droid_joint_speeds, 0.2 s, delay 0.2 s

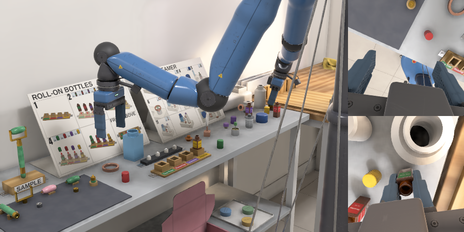R joints 71 35 38 15 -71 -81, 305 -715 44, 25 3 -97, 9 -100 0, 23. L joints 12 18 97 0 -115 -12, 522 309 207, 0 0 -100, 0 -100 0, 94. Torso joints 818. Base. Camera -252 1427 681, 43 -85 -31, -90 -45 -1

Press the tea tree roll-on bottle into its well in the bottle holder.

[0.00, -0.13, 0.41, -0.02, -0.27, 0.07, 1.00, 0.01, 0.00, 0.00, 0.00, 0.00, 0.00, 0.00, 0.000, 0.000, 0.000, 0.00]
